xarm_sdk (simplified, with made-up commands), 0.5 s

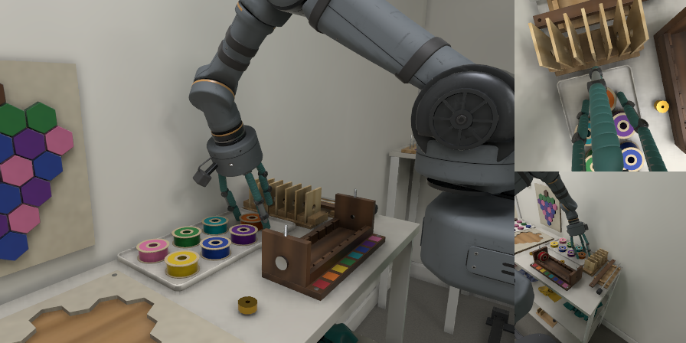R 532 12 32, 1 -44 -90, -87 -45 21, 76. Base. Camera 53 609 308, 61 -76 -23, -78 -63 0
arm.set_servo_cartesian([531.6, 11.6, 32.4, 166.9, -22.5, -57.4])
arm.set_gripper_position(503)
base.move(0.0, 0.0, 0.0)

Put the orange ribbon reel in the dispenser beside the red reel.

arm.set_servo_cartesian([531.7, 11.6, 32.4, 166.9, -22.5, -57.4])
arm.set_gripper_position(436)
